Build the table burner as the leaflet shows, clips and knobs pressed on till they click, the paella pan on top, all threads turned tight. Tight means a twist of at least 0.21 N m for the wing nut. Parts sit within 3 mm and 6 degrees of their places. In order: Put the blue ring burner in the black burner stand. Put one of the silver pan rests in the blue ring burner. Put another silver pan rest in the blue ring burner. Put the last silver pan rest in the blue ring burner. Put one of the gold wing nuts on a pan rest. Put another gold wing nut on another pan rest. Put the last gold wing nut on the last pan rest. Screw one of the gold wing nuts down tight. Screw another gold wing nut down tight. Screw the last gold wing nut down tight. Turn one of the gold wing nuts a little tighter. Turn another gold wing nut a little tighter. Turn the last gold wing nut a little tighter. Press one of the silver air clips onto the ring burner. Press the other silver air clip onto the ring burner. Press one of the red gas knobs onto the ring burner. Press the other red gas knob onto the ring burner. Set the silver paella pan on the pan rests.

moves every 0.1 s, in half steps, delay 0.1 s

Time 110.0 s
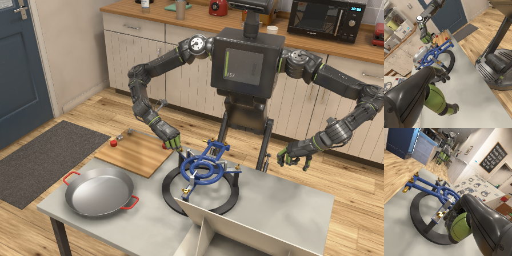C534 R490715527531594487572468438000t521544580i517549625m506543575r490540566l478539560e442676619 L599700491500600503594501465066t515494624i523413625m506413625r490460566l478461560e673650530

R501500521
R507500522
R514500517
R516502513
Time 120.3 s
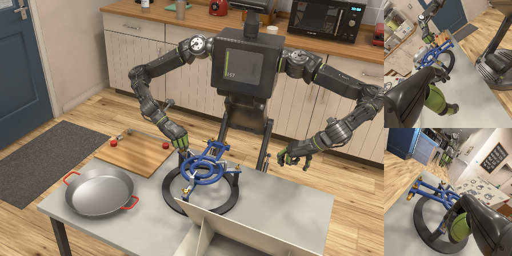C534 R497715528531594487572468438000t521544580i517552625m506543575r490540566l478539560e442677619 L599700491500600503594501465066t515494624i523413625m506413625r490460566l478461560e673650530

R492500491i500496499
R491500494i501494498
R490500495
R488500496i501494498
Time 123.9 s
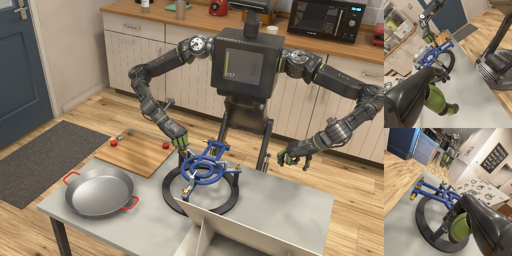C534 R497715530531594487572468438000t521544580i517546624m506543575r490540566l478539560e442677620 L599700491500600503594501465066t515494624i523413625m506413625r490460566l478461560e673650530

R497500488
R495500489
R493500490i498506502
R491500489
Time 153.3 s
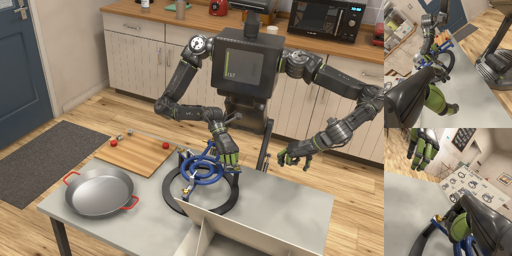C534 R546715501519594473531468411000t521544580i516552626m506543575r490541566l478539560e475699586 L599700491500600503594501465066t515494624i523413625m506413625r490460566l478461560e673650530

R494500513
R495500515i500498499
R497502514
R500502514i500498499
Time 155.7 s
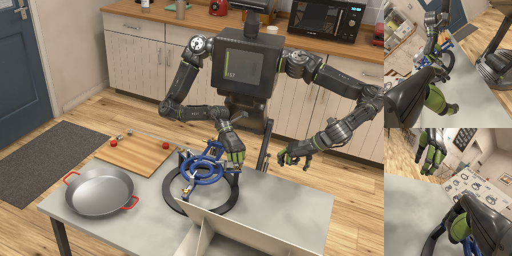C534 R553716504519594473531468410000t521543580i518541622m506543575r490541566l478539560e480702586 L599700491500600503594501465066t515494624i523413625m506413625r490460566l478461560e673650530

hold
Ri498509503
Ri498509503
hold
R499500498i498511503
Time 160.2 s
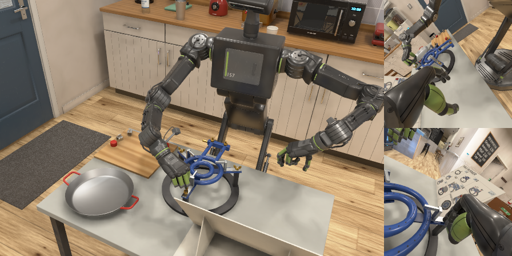C534 R501716473528594483564468430000t521543580i518544623m506543575r490541566l478539560e468680570 L599700491500600503594501465066t515494624i523413625m506413625r490460566l478461560e673650530

R512498485
R508500483i499504501
R502500482i499505502
R495498482i499505502
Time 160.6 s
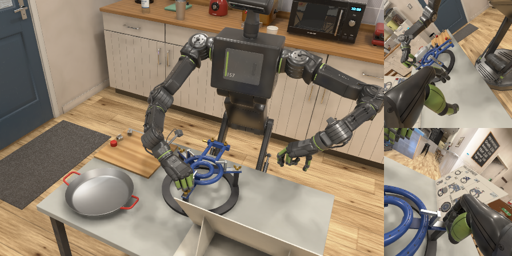C534 R503716469529594483564468430000t521544580i518545623m506543575r490541566l478539560e471679567 L599700491500600503594501465066t515494624i523413625m506413625r490460566l478461560e673650530

R486498483i499504502
R483500485i499506502
R479500490
R475498495
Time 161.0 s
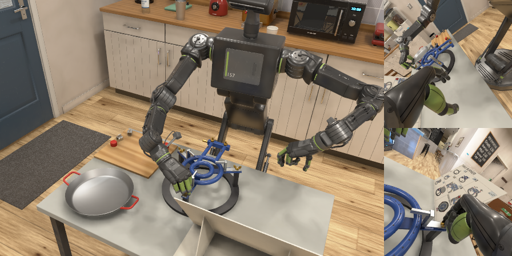C534 R501716466529594483564468430000t521544580i517549625m506543575r490541566l478539560e474676563 L599700491500600503594501465066t515494624i523413625m506413625r490460566l478461560e673650530

R475500502
R477500508
R480500513
R485500517
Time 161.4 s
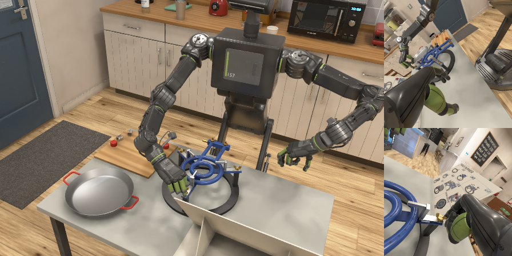C534 R496716466528594483564468430000t521544580i516554626m506543575r490541566l478539560e474674562 L599700491500600503594501465066t515494624i523413625m506413625r490460566l478461560e673650530

R491500520i501495498
R495500522i501494498
R503500522i501493498
R507500522i501493498
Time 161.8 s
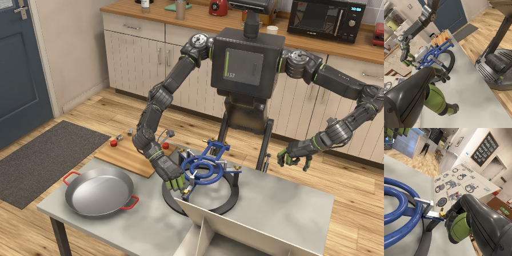C534 R495716469528594483564468430000t521544580i516552626m506543575r490541566l478539560e470676566 L599700491500600503594501465066t515494624i523413625m506413625r490460566l478461560e673650530

R516500521e484510520
R524500518
R524500511i501496499
R522500505
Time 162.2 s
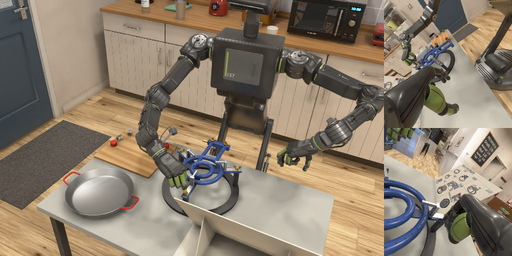C534 R498716473528594483564468430000t521544580i518545624m506543575r490541566l478539560e467679570 L599700491500600503594501465066t515494624i523413625m506413625r490460566l478461560e673650530

R522498497
R519498492
R516498487i499503501
R512500485i499504501
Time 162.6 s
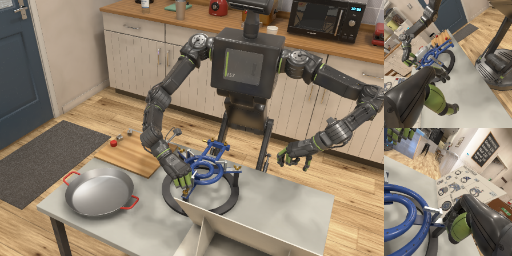C534 R501716472528594483564468430000t521543580i518543623m506543575r490541566l478539560e468679569 L599700491500600503594501465066t515494624i523413625m506413625r490460566l478461560e673650530

R505500482i498505502
R499498479i499505502
R492498481i498506502
R487498484i499504501
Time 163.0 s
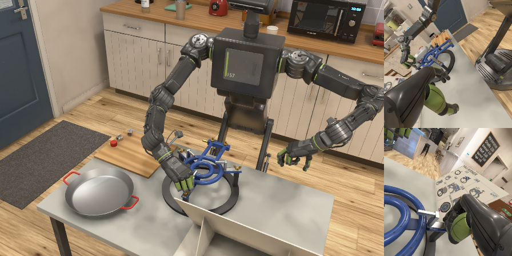C534 R503716469529594484564468430000t521543580i518544623m506543575r490541566l478539560e472678565 L599700491500600503594501465066t515494624i523413625m506413625r490460566l478461560e673650530

R489498490i499504501
R492498495i499504501
hold
hold
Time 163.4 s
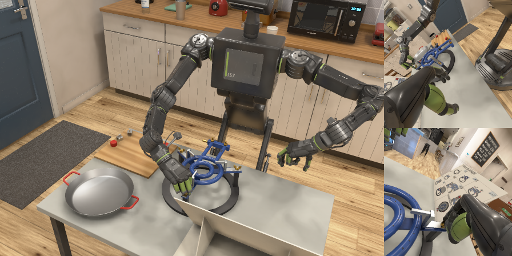C534 R502716466529594483564468430000t521544580i517546624m506543575r490541566l478539560e474676563 L599700491500600503594501465066t515494624i523413625m506413625r490460566l478461560e673650530

R487500499i499505501
R479500497
R475500498i498505502
R475500502i499505501
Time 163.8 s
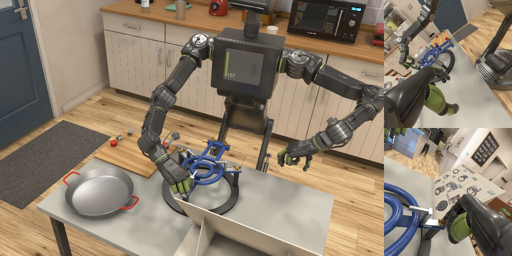C534 R500716465529594483564468430000t521544580i517549625m506543575r490541566l478539560e474675562 L599700491500600503594501465066t515494624i523413625m506413625r490460566l478461560e673650530

R475498509i499502501
R479498516i500497499
R487500520i500495499
R493502522i501493498
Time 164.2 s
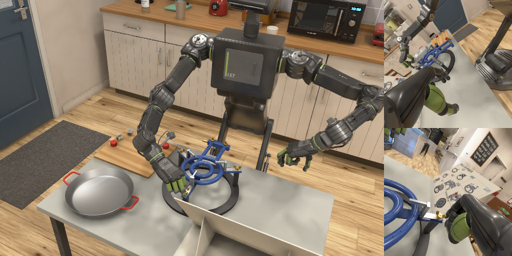C534 R495716467528594483564468430000t521544580i516556627m506543575r490541566l478539560e472675563 L599700491500600503594501465066t515494624i523413625m506413625r490460566l478461560e673650530

R501502523i501492498
R505502523i501494498
R511500521i501494498
R518500520i500497499
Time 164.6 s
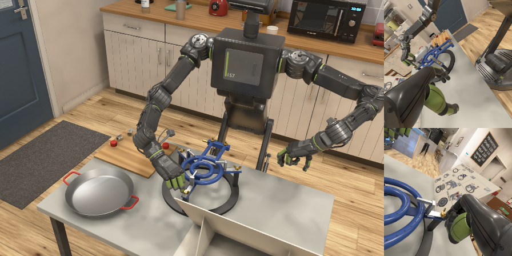C534 R495716471528594483564468430000t521544580i517551625m506543575r490541566l478539560e469677567 L599700491500600503594501465066t515494624i523413625m506413625r490460566l478461560e673650530

R522500515i500496499
R523500509i499500500
R524500504i500499500
R524498496
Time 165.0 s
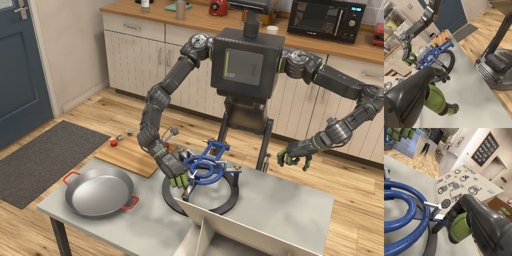C534 R499716473528594483564469430000t521544580i518545624m506543575r490541566l478539560e468680570 L599700491500600503594501465066t515494624i523413625m506413625r490460566l478461560e673650530

R520498490
R515498486i499503501
R508498483
R502498482i499505502
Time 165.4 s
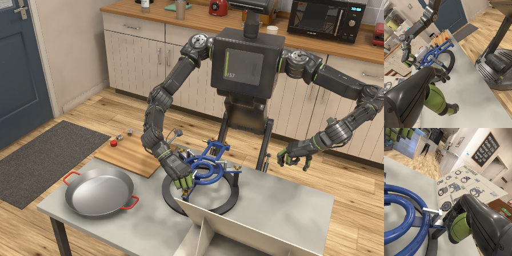C534 R503716471528594483564468430000t521544580i518543623m506543575r490541566l478539560e470680568 L599700491500600503594501465066t515494624i523413625m506413625r490460566l478461560e673650530

R497498481i499506502
R490498480i498507502
R483498485i498506502
R478498488i499505502
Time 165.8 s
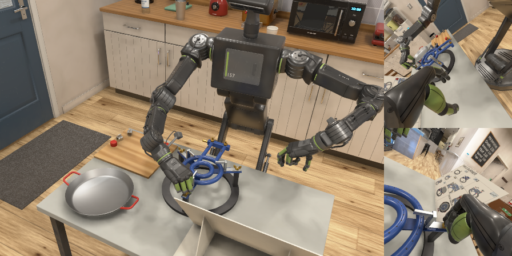C534 R503716467529594484564468430000t521544580i518545624m506543575r490541566l478539560e474677564 L599700491500600503594501465066t515494624i523413625m506413625r490460566l478461560e673650530

R475500495i499506502
R474500500i499502501
R476500506i499501500
R479498511i499500500
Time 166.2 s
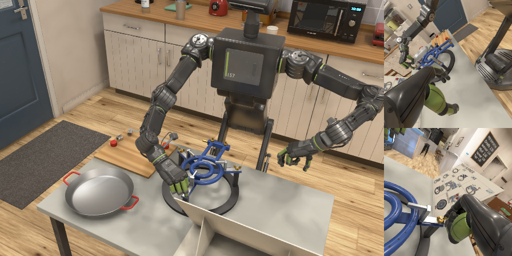C534 R498716465528594483564468430000t521544580i516555626m506543575r490541566l478539560e474674562 L599700491500600503594501465066t515494624i523413625m506413625r490460566l478461560e673650530

R485500517i500498499
R489500519i500495499
R495500522
R502500525i501492498e479510523
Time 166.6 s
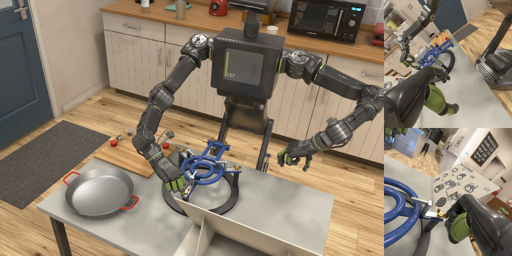C534 R495716468528594483564468430000t521544580i516557627m506543575r490541566l478539560e472676564 L599700491500600503594501465066t515494624i523413625m506413625r490460566l478461560e673650530

R508500523
R513500520i501494498
R521500517i501494498
R526500514i501495498
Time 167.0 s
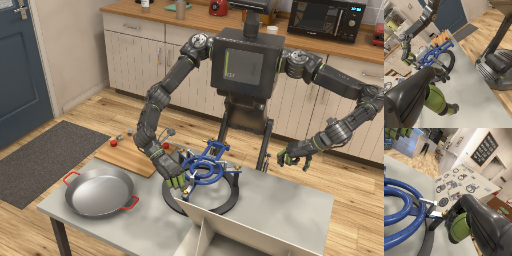C534 R495716471528594483564468430000t521544580i517551625m506543575r490541566l478539560e468678569 L599700491500600503594501465066t515494624i523413625m506413625r490460566l478461560e673650530

R526500507i501493498
R524500501i500496499
R520500494i500497499
R517500489i500501500
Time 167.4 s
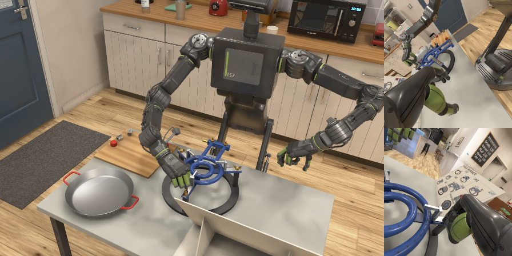C534 R501716473528594483564468430000t521544580i518542622m506543575r490541566l478539560e468680570 L599700491500600503594501465066t515494624i523413625m506413625r490460566l478461560e673650530

R512498485i499504501
R508498483
R501498480i499506502
R494498480i499506502
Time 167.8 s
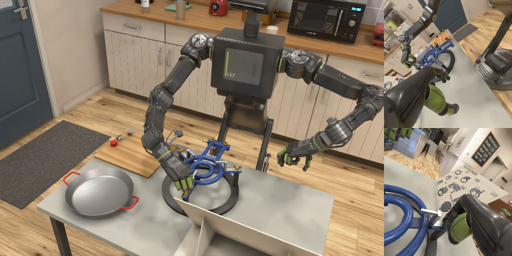C534 R503716469528594483564468430000t521543581i518542623m506543575r490541566l478539560e471678567 L599700491500600503594501465066t515494624i523413625m506413625r490460566l478461560e673650530

R486498483i499507502
R481498486i499506502
R485498491i499504501
Ri499504501
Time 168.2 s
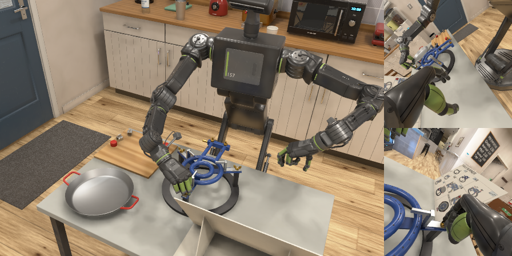C534 R501716466529594483564468430000t521544580i517547624m506543575r490541566l478539560e474676563 L599700491500600503594501465066t515494624i523413625m506413625r490460566l478461560e673650530

Ri499504501
hold
Ri499505501
R491500501
R486500500i499505501
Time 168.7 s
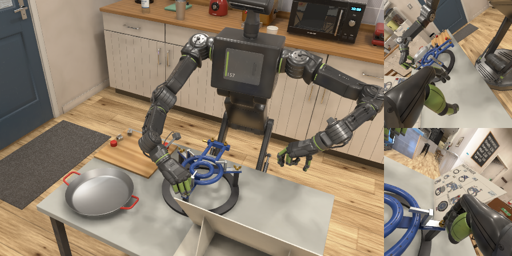C534 R501716466528594483564468430000t521544580i517548624m506543575r490541566l478539560e474675562 L599700491500600503594501465066t515494624i523413625m506413625r490460566l478461560e673650530

R486498500
R485498503
R486500504
R484500505
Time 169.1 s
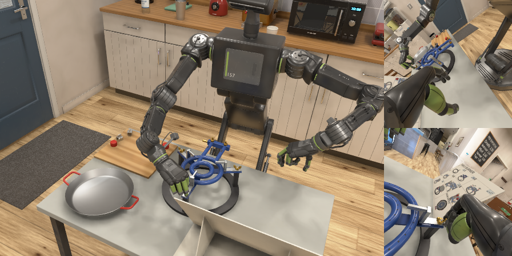C534 R499716465528594483564468430000t521544580i517550625m506543575r490541566l478539560e474674562 L599700491500600503594501465066t515494624i523413625m506413625r490460566l478461560e673650530

R486500507
R487500509
R489500512i499501500
R492500513i499500500
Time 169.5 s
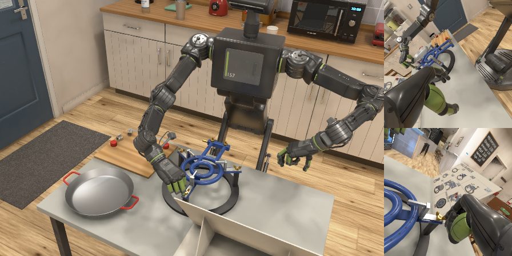C534 R496716466528594483564468430000t521544580i517551625m506543575r490541566l478539560e473674563 L599700491500600503594501465066t515494624i523413625m506413625r490460566l478461560e673650530

R494500513
R497500514
R500500514i500498499
R503500515i500497499
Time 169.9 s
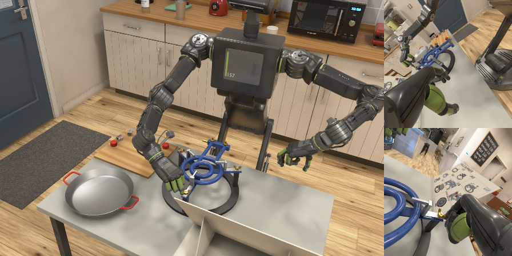C534 R495716468528594483564468430000t521544580i516552626m506543575r490541566l478539560e471676565 L599700491500600503594501465066t515494624i523413625m506413625r490460566l478461560e673650530

R503500515i500496499
R505500516i500497499
R507500514i500496499
R498500501i501495498
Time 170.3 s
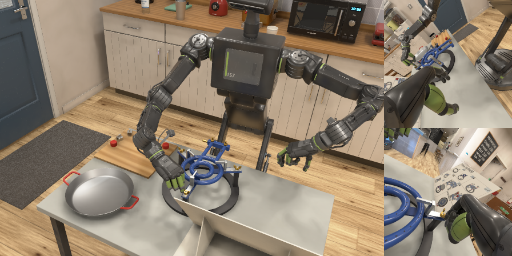C534 R495716470528594483564468430000t521544580i517552626m506543575r490541566l478539560e469678568 L599700491500600503594501465066t515494624i523413625m506413625r490460566l478461560e673650530

hold
R500496500i500496499
Ri500501500
hold
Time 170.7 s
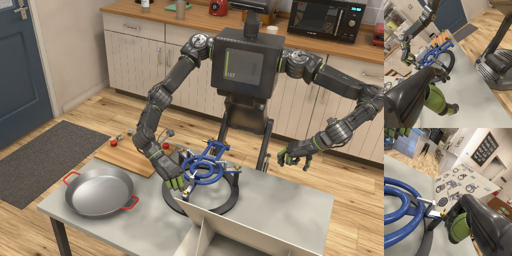C534 R495716470528594483564468430000t521544580i518545623m506543575r490541566l478539560e469677567 L599700491500600503594501465066t515494624i523413625m506413625r490460566l478461560e673650530

Ri500502501
R501496502i499503501
R499488503
R499474503i499500500
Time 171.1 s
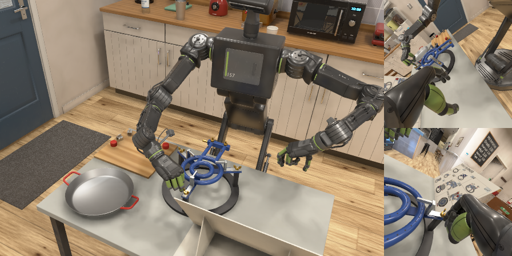C534 R495716470528594483564468430000t521544580i518547624m506543575r490541566l478539560e469677567 L599700491500600503594501465066t515494624i523413625m506413625r490460566l478461560e673650530

R499454503i500502501
R499442503i500499500
R499450503i500499500
R499468503i500499500
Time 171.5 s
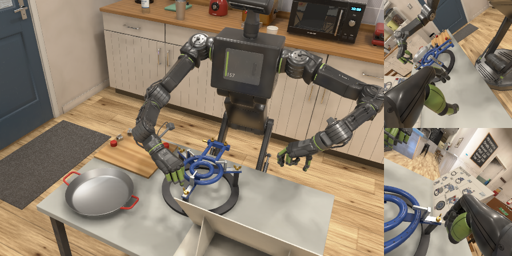C534 R495707470528594483564468430000t521544580i517549625m506543575r490541566l478539560e467675567 L599700491500600503594501465066t515494624i523413625m506413625r490460566l478461560e673650530

R499486503
hold
hold
Ri500501500
Rt499500510i498510503
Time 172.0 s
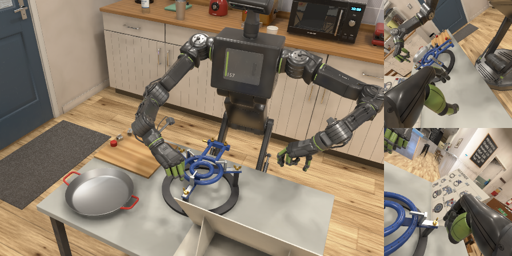C534 R495703470528594483564468430000t521544580i517548624m506543575r490541566l478539560e466673567 L599700491500600503594501465066t515494624i523413625m506413625r490460566l478461560e673650530

Rt497490531i497530504
Rt495465543i498547501
Rt495447533i500547497l501500500
Rt497457515
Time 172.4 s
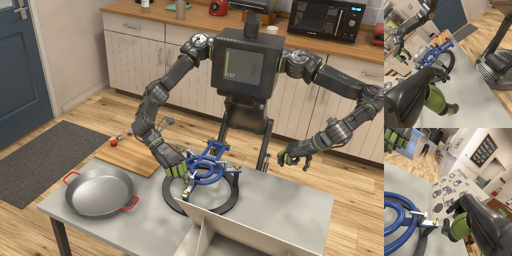C534 R495703470528594483564468430009t519535609i514574629m506543575r490541566l478539560e466673567 L599700491500600503594501465066t515494624i523413625m506413625r490460566l478461560e673650530

Rt499474500
Rt499489498
hold
hold
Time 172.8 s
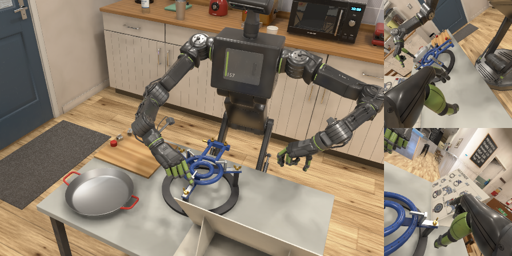C534 R495703470528594483564468430070t515489623i516604624m506543575r490541566l478539560e466673567 L599700491500600503594501465066t515494624i523413625m506413625r490460566l478461560e673650530

hold
R499488503
R499478503
R499472503
R501476502
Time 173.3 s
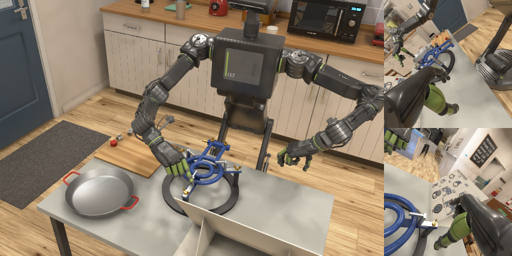C534 R495701470528594483564468430071t515488623i516604624m506543575r490541566l478539560e466672567 L599700491500600503594501465066t515494624i523413625m506413625r490460566l478461560e673650530

R501486502
hold
R499498503
hold
hold
